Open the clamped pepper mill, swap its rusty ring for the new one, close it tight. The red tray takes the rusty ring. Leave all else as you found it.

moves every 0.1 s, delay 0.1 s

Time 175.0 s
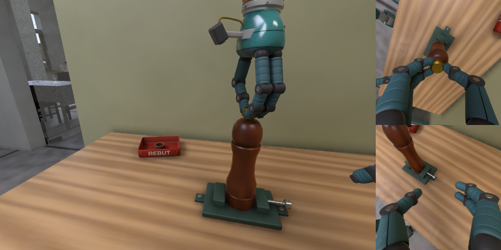C519 R566533300472575560591501541066t500458646i512541646m488541646e625501205 L529519327500600500485500599016t500517644i512484646m488484646e458470308 E520519

L501500499500552500500e500497500
L501500499499552500500
L501499499499553500500
L500500499499553499500
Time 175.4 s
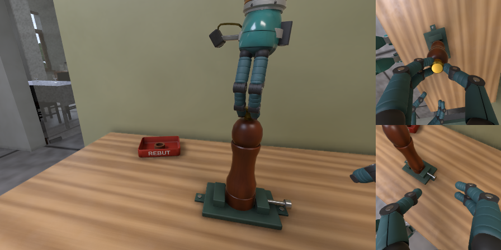C519 R566533300472575560591501541066t500458646i512541646m488541646e625501205 L530518327500600500559500581016t500517644i512484646m488484646e458469308 E520519

L500500499500541499500
L500499500500520500500
hold
hold
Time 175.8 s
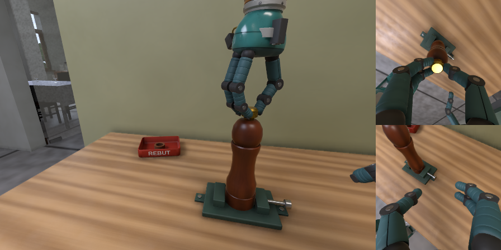C519 R566533300472575560591501541066t500458646i512541646m488541646e625501205 L530518327500600500593500537016t500517644i512484646m488484646e458470308 E520519

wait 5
Lt500485494i500513495m500513495
Lt500499500i500501500m500501500
Lt500501500i500499500m500499500
Lt500502500i500497500m500498500
Lt500503500i500497500m500497500
Lt500503500i500497500m500497500
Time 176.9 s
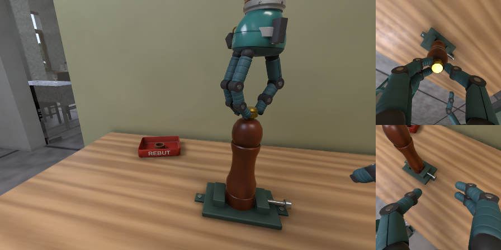C519 R566533300472575560591501541066t500458646i512541646m488541646e625501205 L530518327500600500593500536023t500520645i512480646m488481647e458470308 E520519

Li500497500
Lm500497500
Lt500502500i500498500
Li500498500m500498500
L500500500500488500500t500502501
L500500500500466500500m500499500e500497500
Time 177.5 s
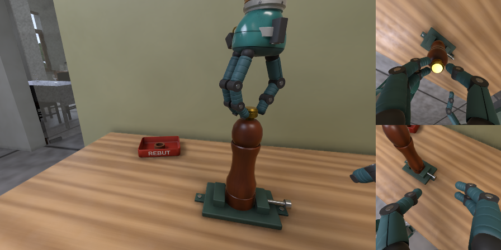C519 R566533300472575560591501541066t500458646i512541646m488541646e625501205 L530518327500600500592500538030t500524645i512477646m488477647e458470308 E520519

L499500501500451500500
L499499501501446500500t500501500
L499500500500445501500
L499500500500445501500
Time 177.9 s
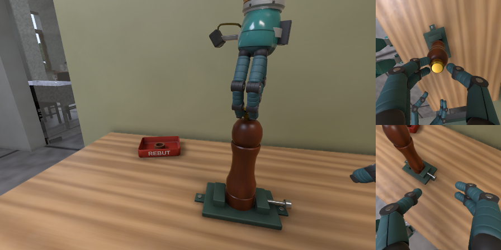C519 R566533300472575560591501541066t500458646i512541646m488541646e625501205 L529518327500600500545500589032t500525646i512476646m488476647e458470308 E520519

L499500501500445500500e499498500
L499500500501445500500
L499499500501445500500
L500501499500445500500
